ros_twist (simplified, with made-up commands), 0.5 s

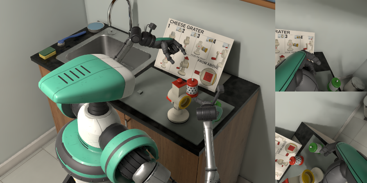R 473 -88 241, 22 91 -36, 71 -40 -58, 87, tips 15 -4 124, 24 97 126, 6 98 126, -10 40 66, -22 39 60. L 524 167 324, 22 -75 -62, -96 -27 -1, 51, tips 15 -1 124, 15 -91 125, 7 -44 74, -10 -40 66, -22 -39 59. Base. Camera -317 -853 1201, 40 66 -63, 84 -54 -4

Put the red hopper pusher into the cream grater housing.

finished: true
